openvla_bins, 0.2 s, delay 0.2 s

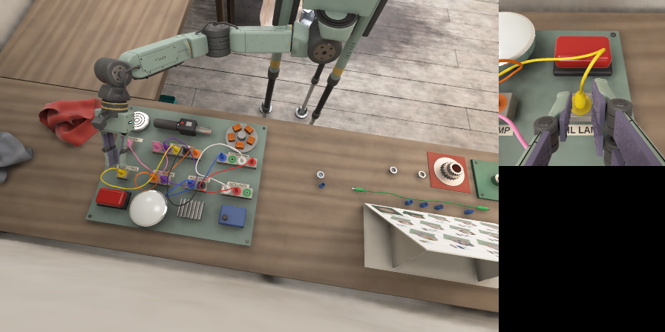R -391 -18 727, -16 92 36, -99 -17 1, 19. Base. Camera 772, 4 -35 -94

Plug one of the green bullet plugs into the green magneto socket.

137 118 101 137 94 148 48 128 128 128
